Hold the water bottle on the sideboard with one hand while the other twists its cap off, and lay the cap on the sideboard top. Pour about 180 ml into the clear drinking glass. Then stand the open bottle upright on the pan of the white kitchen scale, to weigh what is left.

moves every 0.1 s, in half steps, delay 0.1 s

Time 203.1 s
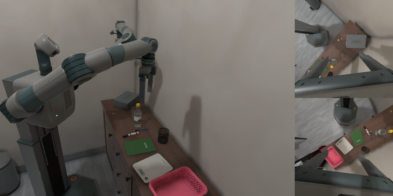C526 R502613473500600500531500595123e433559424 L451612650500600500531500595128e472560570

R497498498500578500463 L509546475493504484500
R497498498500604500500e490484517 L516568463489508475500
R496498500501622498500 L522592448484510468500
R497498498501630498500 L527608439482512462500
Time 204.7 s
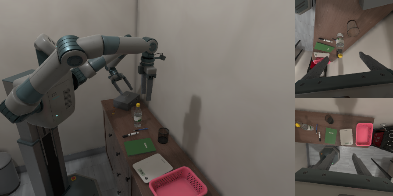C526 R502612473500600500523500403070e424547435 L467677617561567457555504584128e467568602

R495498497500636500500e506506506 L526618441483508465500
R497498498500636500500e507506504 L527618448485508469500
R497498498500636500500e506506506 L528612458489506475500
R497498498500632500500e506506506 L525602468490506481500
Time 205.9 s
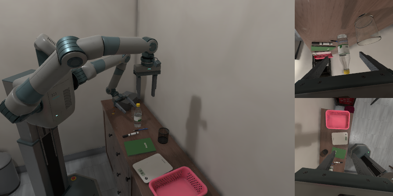C526 R501612473500600500407500463070e425547434 L476711604572542444561500579128e455602637

hold
hold
L497496498
R493498496 L495494497
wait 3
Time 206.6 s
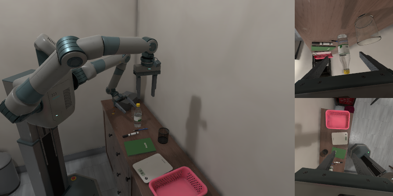C526 R501612473500600500407500463070e425547434 L476710603572542444561500579128e455602637

hold
L508504491
L521512479500500500497
L543526464
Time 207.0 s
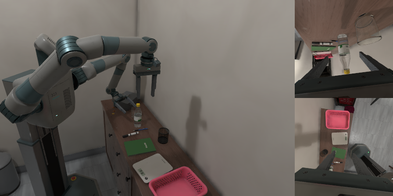C526 R501612473500600500407500463070e425547434 L476711603572542444561500579128e455602637

L558536454500500500497e474514527
L558534454e423516564
L548526463500500500497e394518583
L535520469e392528579
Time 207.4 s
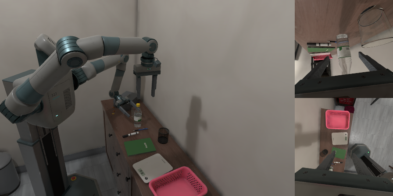C526 R501613473500600500407500463070e425547434 L485717596572542445561500579119e447605645

L530516471500500500497e404538565
L530516471e417540554
L535518469502502501497e418554548
L542522466e421568543
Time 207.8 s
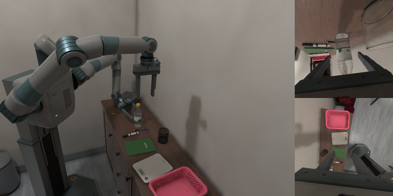C526 R501612473500600500407500463070e425547434 L491720592572542444561500579113e433611654

L539522467500500500497e432574535
L530516471500500500500
L520510481500500500497
hold
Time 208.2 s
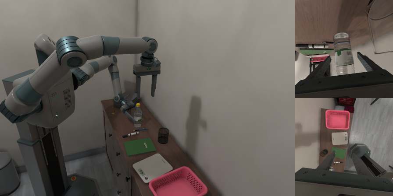C526 R501612473500600500407500463070e425547434 L496723587572542444561500579107e424620659

R497498496 L504500493500500500497
hold
L497498498500500500497
hold
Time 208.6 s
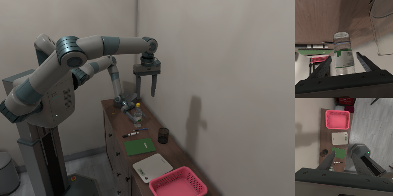C526 R501612473500600500407500463070e425547434 L497723586571542444562500579101e424621659

L496498500500500500497
hold
L498496499500500500497
hold
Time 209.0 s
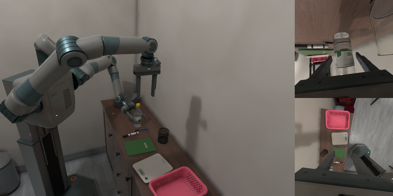C526 R501612473500600500407500463070e425547434 L497723587571542444562500579095e424621659

L498496499500500500497
hold
L497498498501500498497
hold
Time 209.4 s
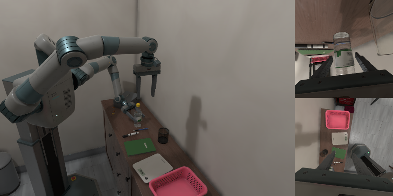C526 R501612473500600500407500463070e425547434 L497723587571542444562500579089e424621659

L497498498500500500497
L497496498500500500500
L498496499500500500497
hold
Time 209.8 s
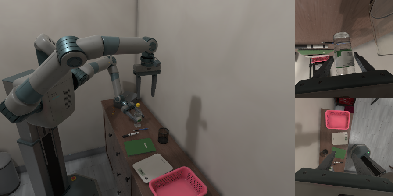C526 R501612473500600500407500463070e425547434 L497723587571542444562500579083e424621659

L498498499500500500497
hold
L497498498500500500497
hold
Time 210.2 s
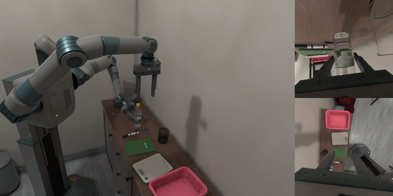C526 R501612473500600500407500463070e425547434 L497723587571542444562500579077e424621659

L497496498500500500497
hold
L498496499500500500497
hold
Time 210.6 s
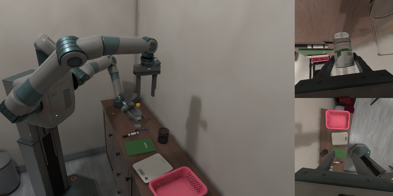C526 R501612473500600500407500463070e425547434 L497723587571542444562500579071e424621659

L498498499500500500497
hold
L497498498501500498497
hold
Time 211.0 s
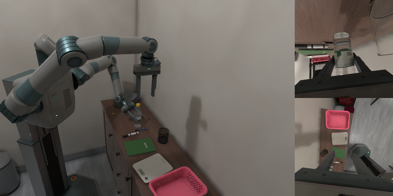C526 R501612473500600500407500463070e425547434 L497723587571542444562500579065e424621659

L497496498500500500497
hold
L497496498500500500497
hold
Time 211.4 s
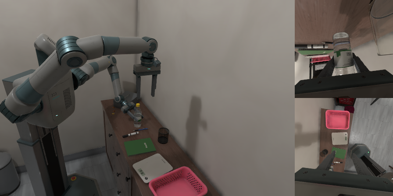C526 R501612473500600500407500463070e425547434 L497723587571542444562500579062e424621659

L498486499
Re504506505 L498468499e512468495
L498450499e518444492
L498436499
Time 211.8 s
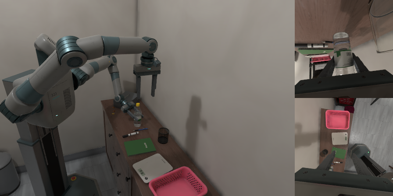C526 R501612473500600500407500463070e425547433 L497720587571542444562500579061e425617658

L497442498
L497460498
L497478498
hold
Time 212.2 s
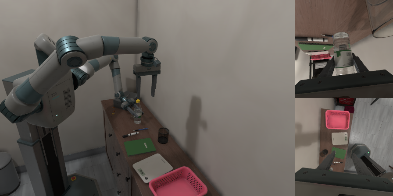C526 R501612473500600500407500463070e425547433 L497714586571542444562500579061e428609656

hold
hold
hold
Re511514497
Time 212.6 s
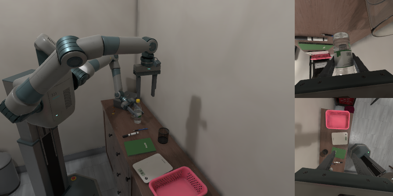C526 R501612473500600500407500463070e425547433 L497713587572542444562500579061e428609656

Re517522486
Re523532479
Re526536473
Re528538474
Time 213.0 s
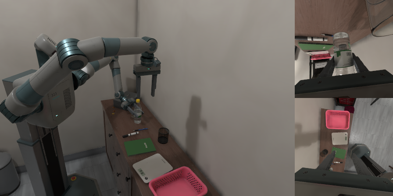C526 R501612473500600500407500463070e427550430 L497713587572542444562500579061e428609656

R495500502e524536477 L493496496
R488506509 L484496488504504500500
R479518525503502499500 L466498472510508499500
R467534546505502498500e509514491 L442498452518514496500
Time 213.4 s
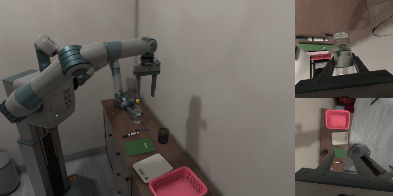C526 R500613474500600500407500463070e429553426 L495713585571543444563499578061e429608656

R456550567508500498500e508512493 L423498432524518495500
R446564584508500498500e508512498 L410498420526522494500
R439570597511500497500e508508507 L405500415528524495500
R435576604511500497500 L401502415528526495500e486528508
